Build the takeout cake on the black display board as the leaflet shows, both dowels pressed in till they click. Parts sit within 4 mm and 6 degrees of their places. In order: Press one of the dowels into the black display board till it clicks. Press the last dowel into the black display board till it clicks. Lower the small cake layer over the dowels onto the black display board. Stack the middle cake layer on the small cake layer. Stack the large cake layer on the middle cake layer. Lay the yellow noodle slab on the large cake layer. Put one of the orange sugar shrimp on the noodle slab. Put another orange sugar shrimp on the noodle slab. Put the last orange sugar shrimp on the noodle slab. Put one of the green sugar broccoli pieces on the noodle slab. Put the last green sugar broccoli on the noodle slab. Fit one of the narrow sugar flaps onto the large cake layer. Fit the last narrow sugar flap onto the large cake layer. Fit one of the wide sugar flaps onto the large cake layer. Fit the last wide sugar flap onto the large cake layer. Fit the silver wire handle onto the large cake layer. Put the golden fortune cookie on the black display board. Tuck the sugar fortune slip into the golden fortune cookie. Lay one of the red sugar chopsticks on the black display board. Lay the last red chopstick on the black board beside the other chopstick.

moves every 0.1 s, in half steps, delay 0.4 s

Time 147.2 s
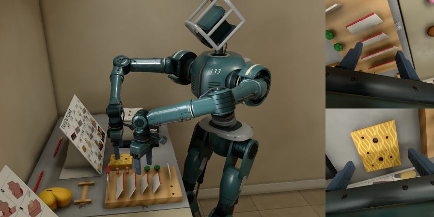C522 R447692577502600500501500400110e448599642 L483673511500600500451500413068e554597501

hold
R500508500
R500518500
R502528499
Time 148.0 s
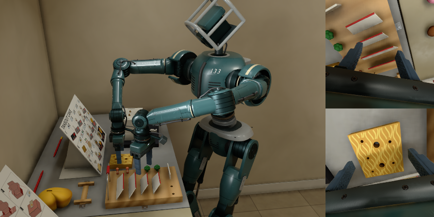C522 R447698578500600500503500400110e448602641 L483673511500600500451500413068e554597501

hold
R500502500
R500500500500500500497
hold
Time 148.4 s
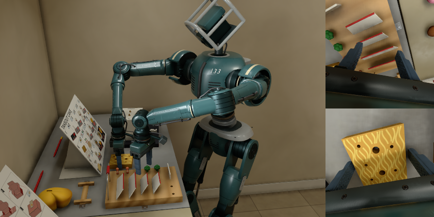C522 R447704578501600500503500400110e448606639 L483673511500600500451500413068e554597501

R500500500500500500497
hold
R500500500500500500497
hold
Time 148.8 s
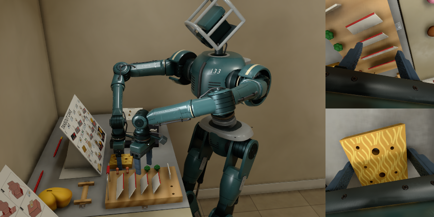C522 R447705578501600500503500400107e448607639 L483673511500600500451500413068e554597501

R500500500500500500497
hold
R500500500500500500497
hold
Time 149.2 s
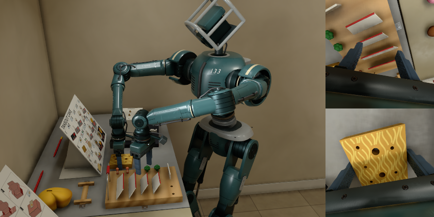C522 R447705578501600500503500400101e448607639 L483673511500600500451500413068e554597501

R500500500500500500497
hold
R500500500500500500497
hold
